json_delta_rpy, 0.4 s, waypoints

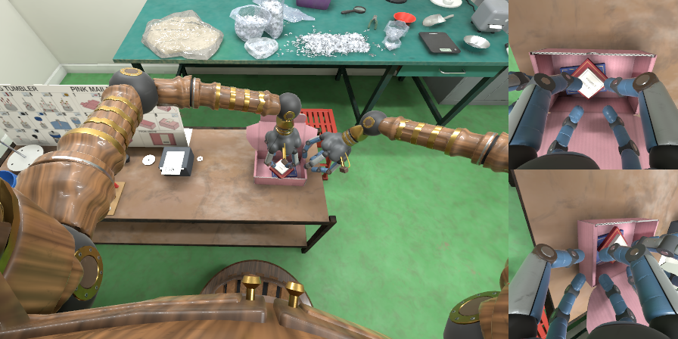R 637 -151 86, -7 55 -83, 63 67 39, 45, tips 0 -34 179, 31 -5 178, -3 31 178, -33 0 179. L 625 -26 103, 1 -2 -100, -78 63 -2, 58, tips 0 39 179, 39 0 179, 0 -39 179, -39 0 179. Base. Camera 106 7 857, 51 8 -86, 14 -99 0

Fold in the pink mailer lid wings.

{"right": {"position": {"x": 6.1, "y": -31.0, "z": 33.4}, "rotation": {"roll": 0.5, "pitch": 1.1, "yaw": -1.9}, "grip": 0.25, "thumb": {"thumb_x": 0.0, "thumb_y": 0.5, "thumb_z": 0.0}, "index": {"index_x": 1.1, "index_y": 4.8, "index_z": 0.9}, "middle": {"middle_x": 2.5, "middle_y": 2.6, "middle_z": 1.0}, "ring": {"ring_x": 0.8, "ring_y": 0.0, "ring_z": 0.1}}, "left": {"position": {"x": -9.7, "y": 107.9, "z": 40.7}, "rotation": {"roll": -16.3, "pitch": -0.6, "yaw": 1.2}, "grip": 0.22, "thumb": {"thumb_x": 0.0, "thumb_y": -7.9, "thumb_z": 0.7}, "index": {"index_x": -6.7, "index_y": 0.0, "index_z": 0.4}, "middle": {"middle_x": 0.0, "middle_y": 8.4, "middle_z": 0.4}, "ring": {"ring_x": 8.5, "ring_y": -0.1, "ring_z": 0.4}}}
